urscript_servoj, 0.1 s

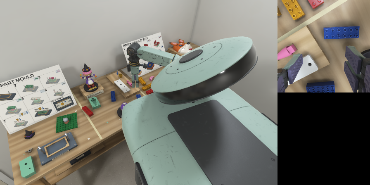R joints 59 112 -81 99 -67 94 149, 713 -46 143, 1 -1 -100, -96 28 -1, 68. Torso joints 610. Base. Camera -116 252 840, 69 -27 -67, -37 -93 -1
servoj([1.0265, 1.9503, -1.4201, 1.7316, -1.1777, 1.6482, 2.5997])
rq_move(111)
set_torso([0.610])
set_base([0.000, 0.000, 0.0000])

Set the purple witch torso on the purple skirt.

servoj([1.0273, 1.9499, -1.4197, 1.7318, -1.1776, 1.6481, 2.5986])
set_base([0.004, -0.009, -0.0001])
